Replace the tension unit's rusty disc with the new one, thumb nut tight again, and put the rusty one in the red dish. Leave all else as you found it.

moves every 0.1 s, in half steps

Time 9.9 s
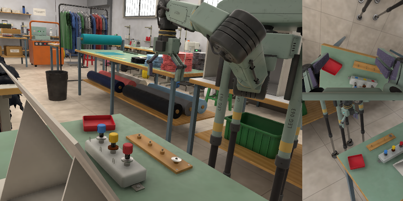C516 R515538476500600500579500438120e549497395

hold
R498502495
R497504483500502500500
R495508464500504500500
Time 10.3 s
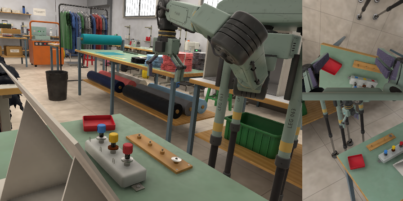C516 R514538474500600500578500438120e550498394

R491512443500508500500
R490518422500510500500e545538459
R489524406500510500500e570524458
R488526397500512500500e582516461
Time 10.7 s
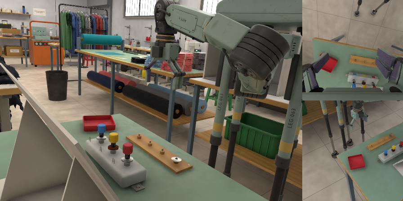C516 R512543457500600501574500432120e559505386

R489524396498512499500e586506467
R487524399498514499500e575508476
R485524400497514501500e572500483
R483524399499512502500e560512484
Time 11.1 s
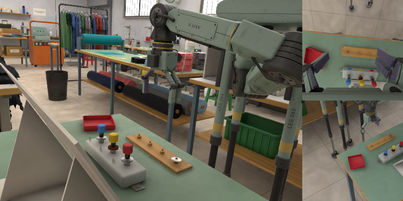C516 R509548436500600500566500425120e576507381

R481522398499512502500e548516487
R480522407500512500500e540500494
R477518416498510499500e529494498
R481512436497506501500
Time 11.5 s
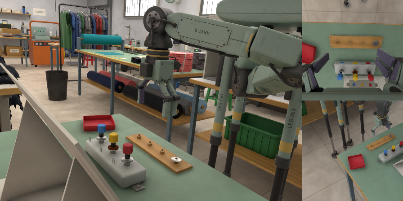C516 R505552417501600501560500420120e584508379

R486510458497504501500
R492504479
hold
R498500499
hold
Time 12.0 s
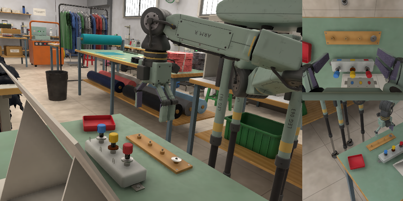C516 R504553413500600500559500420120e585510378

hold
R498500499500500500460
R490500493500500500460
R478500485500500500460
R459500470500500500460
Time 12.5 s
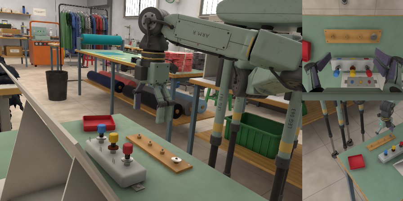C516 R501553412500600500559500420109e583510379

R440500454500500500460
R423504442499500502460
R418508440499500502460
R428516446499500502460
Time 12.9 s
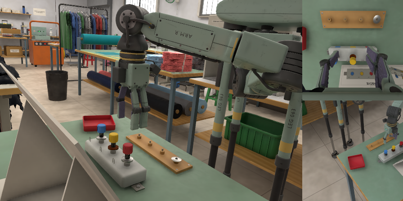C516 R489553402500600500559500420077e573511380

R446524459499500502463
R471532478
R489536490
R498530499
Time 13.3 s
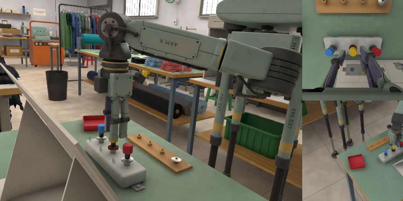C516 R480559395500600500559500419036e568514381

R500520500
R500508500
hold
hold
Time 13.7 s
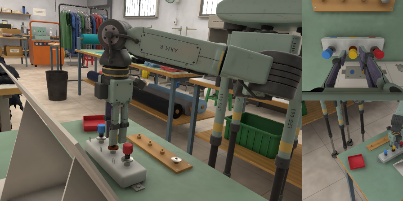C516 R480562395499600500559500420036e568516380

hold
hold
R500500500500500500476
hold
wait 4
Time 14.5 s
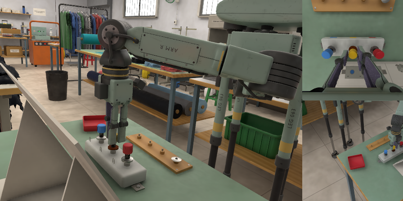C516 R480562395499600500559500420026e568516380

hold
hold
hold
hold
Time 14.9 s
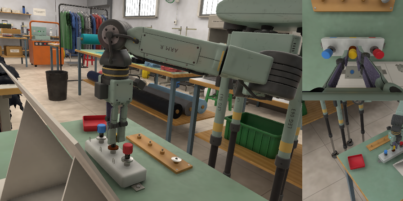C516 R480562395499600500559500419021e568516380

R500498500500490500500
R500498500501476498500
R502498501501448498500
R502498501498416499500
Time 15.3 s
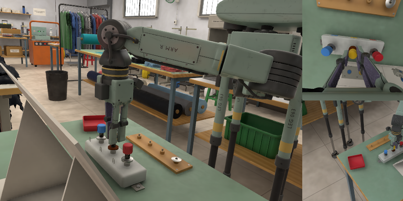C516 R480562395500600501568500427021e568515380

R502498501498392499500
R500498500500386500500
R500498500501384498500
R500498500501384498500
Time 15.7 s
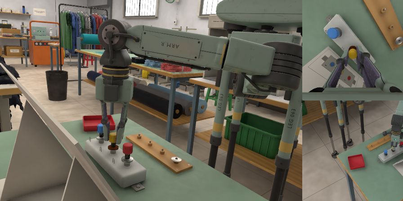C516 R480562395500600500600500504021e569511381

R500498500500384500500
R500498500500384500500
R500498500500384500500
R499498502500384500500
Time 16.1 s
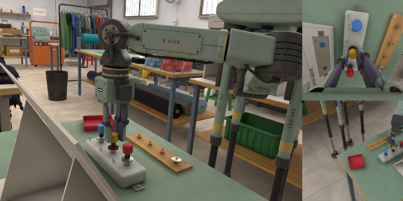C516 R480562395500600500573500569021e570506383

R499498502500382500500e499494502
R499498502500382500500
R500498500502384501500e500500500
R500498500502386501500e501506498
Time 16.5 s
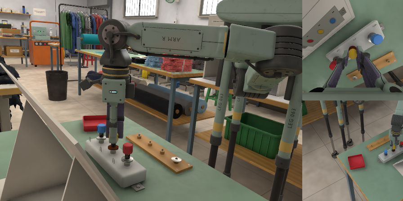C516 R480562395500600500487500599021e570504383

R498498499500386500500
R498498499500384500500e502496501
R498498499499382502500e502506496
R498498499499384502500
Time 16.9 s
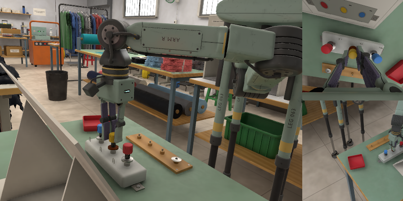C516 R480562395501600500419501558021e569504383

R498498499499382502500e501504498
R498498499499382502500e501504498
R498498499499386502500
R500498500499384502500e504506497
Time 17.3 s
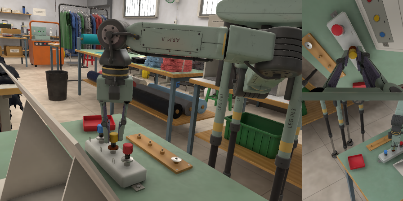C516 R480562395501600500402501479021e569504383

R500498500499384502500
R501498498499386502500
R501498498499412502500
R501498498498452499500
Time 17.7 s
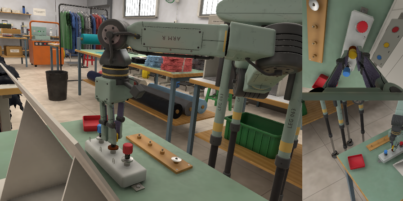C516 R480562395500600501440501420021e570502384

hold
hold
hold
R501498498499500502510
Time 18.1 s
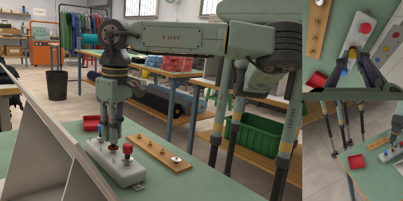C516 R480562395500600500450501413021e569501384

R501498498499500502507
hold
R500500500498502499500
R499500502498526499500
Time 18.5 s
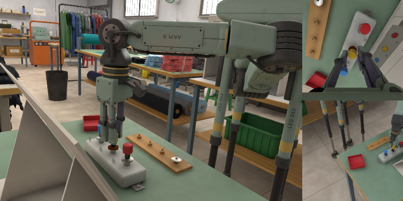C516 R480562395500600500448500414028e570501384

R500500500500568500500
R500502500500600500500e497534488
R500502500500612500500
R500500500500616500500
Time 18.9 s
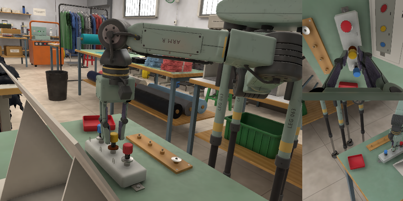C516 R480562395500600500405500468028e570506382

R500500500500616500500
R500500500500616500500
R500500500498616499500
R500500500498614499500
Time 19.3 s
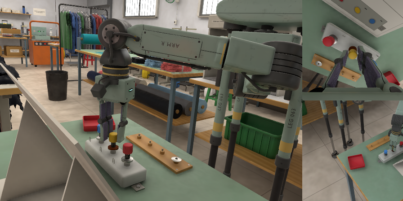C516 R480562395500600500408500539028e569511381

R500500500500614500500
R500502500500616500500
R500500500500616500500
R499500502500614500500
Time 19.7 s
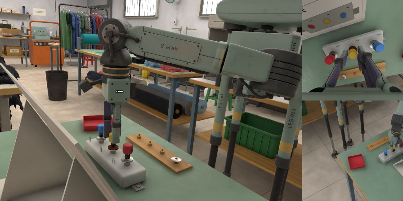C516 R480562395500600500476500597028e568515380

R498500499500614500500
R500500500500614500500
R500500500500614500500e499494502
R500500500500616500500
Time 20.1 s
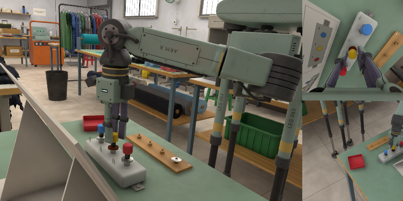C516 R480562395500600500554500584028e568517380

R500498500498616499500
R500500500500614500500
R500502500500616500500e502492501
R500500500500612500500
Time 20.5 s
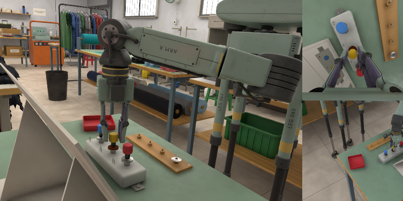C516 R480562395500600500598500518028e568517380

R500498500500614500500
R499500502500614500500
R500502500500616500500e498506499
R500500500500616500500e505482503
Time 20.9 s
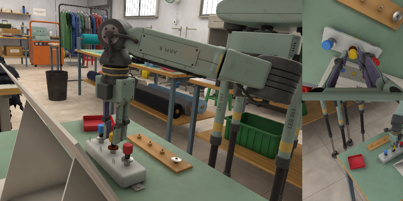C516 R480562395500600500580500440028e567518380

R500500500500612500500
R500500500500590500500
R500500500500546500500
hold
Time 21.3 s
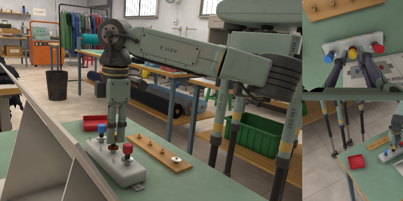C516 R480562395500600500540500408028e568517380

hold
R500500500500500500487
hold
hold
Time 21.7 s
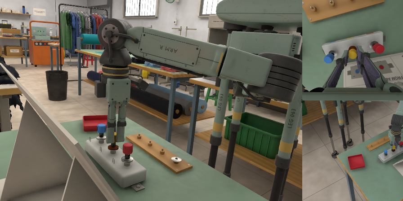C516 R480562395500600500540500408022e568517380

hold
hold
R500500500500500500493
R500500500500476500504
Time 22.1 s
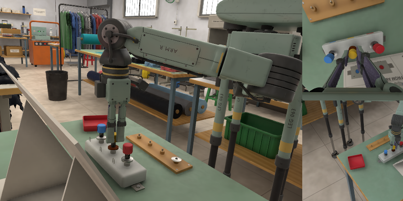C516 R480562395500600500541500409021e568517380

R500500500500432500500
R500500500500400500500
R500500500500384500500
R500500500500386500500
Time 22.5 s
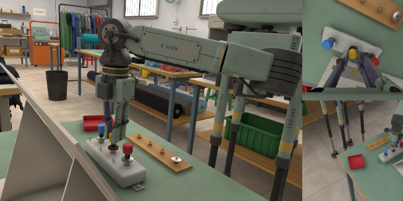C516 R480562395500600500590500457021e568514380

R500500500500384500500
R500500500500384500500
R500500500500388500500
R500500500500388500500
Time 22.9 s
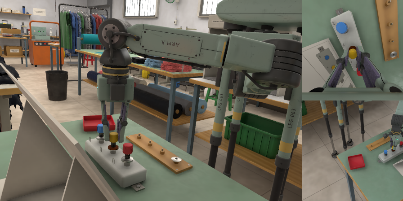C516 R480562395500600500593500537021e569510381

R500500500500384500500
R500500500500386500500
R500500500500384500500
R500500500500386500500e500488504
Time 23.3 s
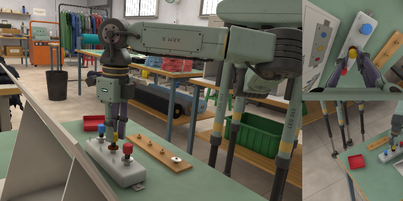C516 R480562395500600500536500593021e570505383

R500500500500384500500e499496502
R500500500500386500500
R500500500500386500500e501504498
R500500500500384500500
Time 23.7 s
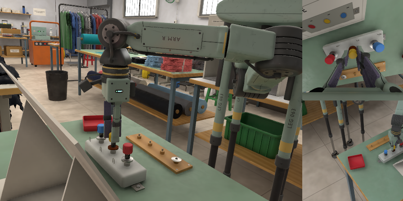C516 R480562395500600500456500590021e569504383

R500500500500386500500e502496501
R500500500500384500500e501506498
R500500500500386500500
R500500500499384502500e503500499
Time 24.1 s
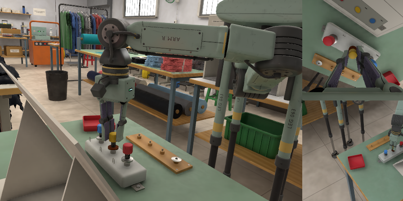C516 R480562395501600500404500529021e569504383

R500500500499386502500e502506496
R500500500500384500500
R500500500500384500500e502496501
R500500500500388500500e501506498
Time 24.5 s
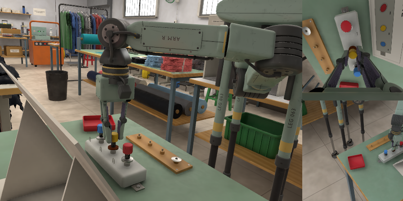C516 R480562395500600500414500449021e569503383

R500500500499384502500
R500500500499410502500
R500500500500454500500
hold
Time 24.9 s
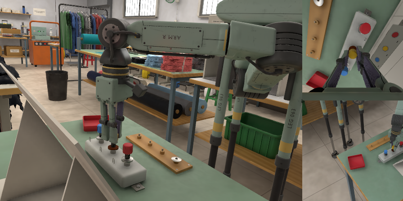C516 R480562395500600500450500413021e570502384

hold
R500500500500500500510
R500500500500500500507
hold
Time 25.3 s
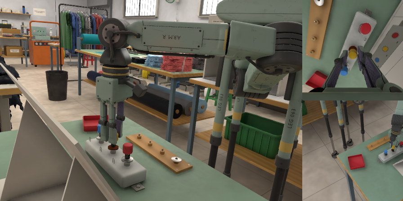C516 R480562395500600500450500413028e570502384

hold
R500500500500508500500
R500500500500546500500
R500500500500588500500
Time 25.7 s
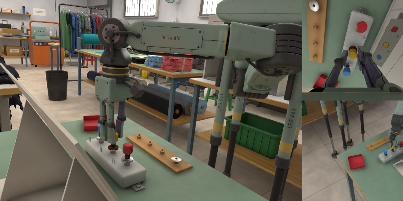C516 R480562395500600500433500426028e570503384

R500500500500610500500e499532488
R500500500500616500500
R500500500500616500500
R500500500500614500500
